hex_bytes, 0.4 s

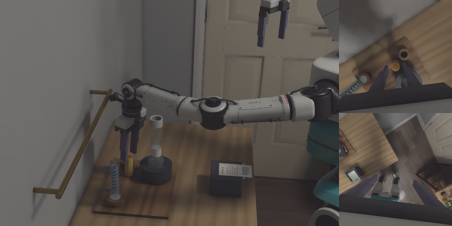R 404 677 1954, 0 100 0, 70 0 71, 128. L -127 996 1621, -7 100 4, 49 0 87, 51. Camera 1100, 1 46 89, 100 -2 0

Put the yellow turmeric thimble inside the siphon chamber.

8008008008008008000007F37FC87D800800800C6C
